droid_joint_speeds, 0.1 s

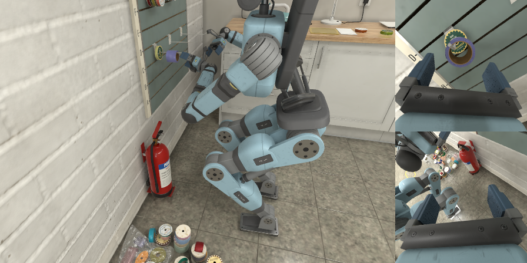R joints -24 47 37 124 -75 84 -32, 375 -462 862, 33 75 -58, 76 -57 -31, 94. L joints 43 -10 -83 91 -56 -76 -146, 495 -239 877, 95 -23 20, -3 -71 -70, 94. Torso joints 153. Camera 36 1166 1340, 22 -80 -55, -97 -26 -1

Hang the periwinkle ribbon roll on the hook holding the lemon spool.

[0.00, 0.00, 0.00, 0.00, 0.00, 0.00, 0.00, 0.00, -0.18, 0.03, -0.18, 0.29, -0.16, -0.25, -0.14, 0.00, 0.000]
